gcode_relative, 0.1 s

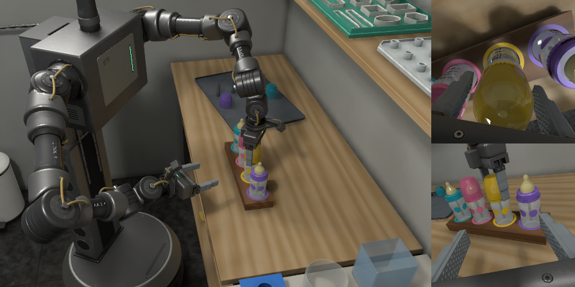R 478 -126 966, 54 82 -20, 84 -55 -1, 88. L 582 63 928, 0 0 -100, -5 -100 0, 73. Base. Camera 854 -1061 1855, -27 75 -61, 94 35 1

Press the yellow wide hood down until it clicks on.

T2 G91 G1 X0.3 Y0.1 Z-8.5
